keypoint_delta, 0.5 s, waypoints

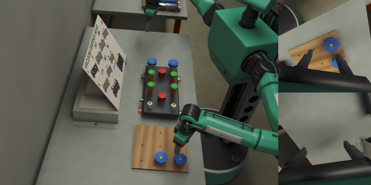R 120 980 1512, 0 100 0, -36 0 -93, 110. L 238 1053 699, 1 100 0, -61 1 -80, 69. Base. Camera 1151, 4 72 69, 100 -5 0

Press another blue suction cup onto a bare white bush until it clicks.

R500500500501500504498500496 L500519474499500498499501499 B500500500
